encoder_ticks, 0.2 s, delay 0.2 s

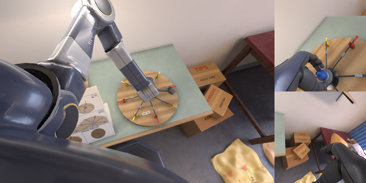R joints 91 85 -41 108 91 -102 14, 362 -402 1252, 0 0 -100, 100 0 0, 96, tips 15 -12 123, 21 106 124, 4 106 125, -13 107 122, -28 104 102. L joints 14 87 -141 102 -144 67 -38, 432 120 855, 0 0 -100, -93 -37 0, 35, tips 15 -21 125, 24 -71 126, 6 -71 126, -10 -41 62, -21 -39 57. Torso joints 663. Base. Head 25 62. Camera 91 26 1505, 42 20 -88, 42 -91 0
3084,3015,1579,3281,3078,886,2210,96,15,-12,123,21,106,124,4,106,125,-13,107,122,-28,104,102,2204,3033,446,3211,412,2811,1613,35,15,-21,125,24,-71,126,6,-71,126,-10,-41,62,-21,-39,57,663,0,0,2048,2334,2753

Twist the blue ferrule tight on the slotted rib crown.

3084,3014,1578,3281,3078,886,2210,96,15,-12,123,21,106,124,4,106,125,-13,107,122,-28,104,102,2172,2994,519,3150,549,2924,1684,35,15,-22,125,24,-71,126,6,-71,126,-10,-41,65,-21,-39,59,663,0,0,2048,2332,2753
